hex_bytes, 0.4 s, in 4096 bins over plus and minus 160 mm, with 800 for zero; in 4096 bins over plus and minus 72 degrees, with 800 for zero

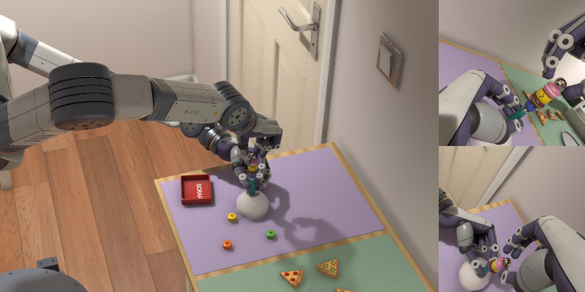R 66 1008 1197, 0 100 0, 68 0 73, 22, tips 15 29 125, 23 65 126, 6 65 125, -10 41 64, -22 39 59. L 65 1097 1204, 10 21 -97, -99 1 -10, 6, tips 14 -35 125, 24 -56 126, 6 -57 125, -10 -43 56, -22 -42 51. Camera 1973, -1 63 77, 100 1 0

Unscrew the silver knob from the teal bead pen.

8047FA8038038059EEC618008008008008008008008008008018018148008008008007FF800800800800FFF800800800800800800800800800800800800800800800
